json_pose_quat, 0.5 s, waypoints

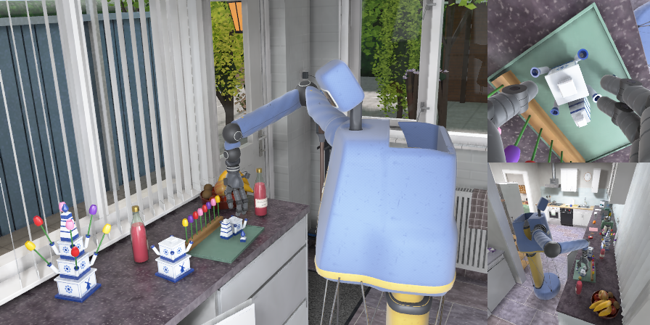R 620 -440 1070, -1 0 -100, -70 71 0, 78, tips 0 -51 177, 15 49 178, -15 49 178. Base. Camera -47 1626 1950, 27 -92 -29, -96 -27 -5
{"arm": {"position": [0.620, -0.440, 1.070], "rotation": [0.004, 0.379, -0.925, 0.000], "gripper": 0.078, "thumb": [0.000, -0.051, 0.177], "index": [0.015, 0.049, 0.178], "middle": [-0.015, 0.049, 0.178]}, "base": [0.000, 0.000, 0.000]}

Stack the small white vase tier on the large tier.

{"arm": {"position": [0.626, -0.433, 1.070], "rotation": [0.005, 0.537, -0.844, 0.000]}}
